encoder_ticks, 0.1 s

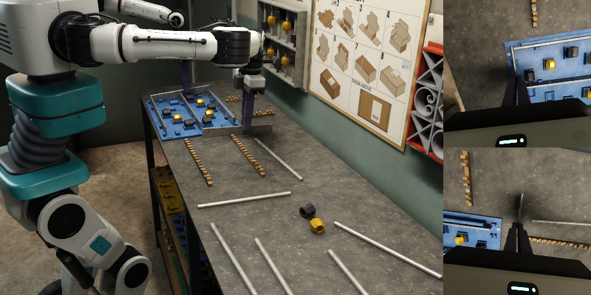R joints 87 48 -97 87 -87 83 63, 496 -280 37, -7 4 -100, -42 -91 0, 5. L joints 96 19 -110 70 -80 72 25, 569 110 47, 6 -3 -100, -42 -91 0, 5. Torso joints 332. Base. Camera -365 -1151 552, 59 68 -43, 75 -67 -2
3038,2599,946,3039,1054,2988,2767,5,3135,2261,799,2845,1135,2865,2328,5,332,0,0,2048

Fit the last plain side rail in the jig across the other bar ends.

3038,2600,946,3039,1054,2987,2768,0,3137,2272,797,2867,1132,2862,2340,0,332,0,0,2048
